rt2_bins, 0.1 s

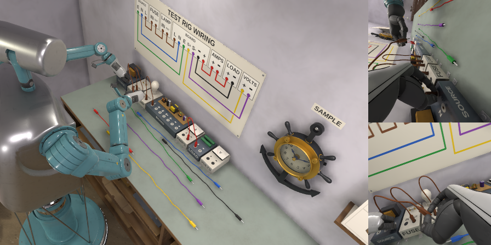R 555 123 128, 36 78 -50, 91 -42 0, 1, tips 18 34 106, 19 56 108, 6 44 65. L 625 287 62, 54 -3 -84, 0 100 -4, 0, tips 12 -37 123, 21 -55 125, 7 -45 63. Base. Camera -82 -793 1136, 52 44 -73, 74 -65 13

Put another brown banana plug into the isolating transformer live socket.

0 128 128 128 128 128 128 255 128 128 128 128 128 128 128 128 128 129 128 130 128 128 128 255 129 127 128 128 128 128 128 128 128 128 128 128
